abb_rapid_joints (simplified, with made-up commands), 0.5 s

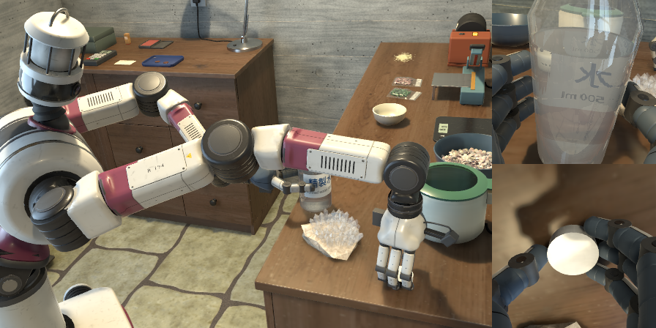R joints 139 16 -65 41 -124 85 -79, 708 -592 18, 0 0 -100, -89 -46 0, 42, tips 0 -31 145, 23 18 147, 0 28 147, -23 17 147. L joints 129 -6 65 85 -13 47 34, 726 -275 80, 70 -71 -1, -71 -70 0, 71, tips 0 48 145, 23 -41 146, 0 -41 147, -23 -40 146. Torso joints 50. Camera 133 -1169 719, 38 79 -48, 87 -48 -10
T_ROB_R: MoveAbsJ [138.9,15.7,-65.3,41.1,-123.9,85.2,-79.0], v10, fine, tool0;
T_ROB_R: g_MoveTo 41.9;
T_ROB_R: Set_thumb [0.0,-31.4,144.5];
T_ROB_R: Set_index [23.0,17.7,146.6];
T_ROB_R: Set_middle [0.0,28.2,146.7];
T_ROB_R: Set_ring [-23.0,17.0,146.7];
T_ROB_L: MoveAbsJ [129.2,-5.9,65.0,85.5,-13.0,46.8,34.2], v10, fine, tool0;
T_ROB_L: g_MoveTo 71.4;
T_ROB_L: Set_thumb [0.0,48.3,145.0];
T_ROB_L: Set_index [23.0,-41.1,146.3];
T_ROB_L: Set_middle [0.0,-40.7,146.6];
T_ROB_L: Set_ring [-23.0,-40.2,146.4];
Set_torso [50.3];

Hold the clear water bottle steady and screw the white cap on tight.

T_ROB_R: MoveAbsJ [142.8,16.3,-66.5,37.2,-126.2,90.3,-86.5], v100, fine, tool0;
T_ROB_R: g_MoveTo 24.8;
T_ROB_R: Set_thumb [0.0,-17.0,140.5];
T_ROB_R: Set_index [23.0,9.8,144.1];
T_ROB_R: Set_middle [0.0,20.7,144.7];
T_ROB_R: Set_ring [-23.0,9.0,144.2];
T_ROB_L: MoveAbsJ [129.2,-5.8,65.1,85.5,-13.0,46.8,34.3], v10, fine, tool0;
T_ROB_L: g_MoveTo 50.7;
T_ROB_L: Set_thumb [0.0,18.8,140.6];
T_ROB_L: Set_index [23.0,-25.1,144.1];
T_ROB_L: Set_middle [0.0,-24.9,144.4];
T_ROB_L: Set_ring [-23.0,-23.7,144.2];
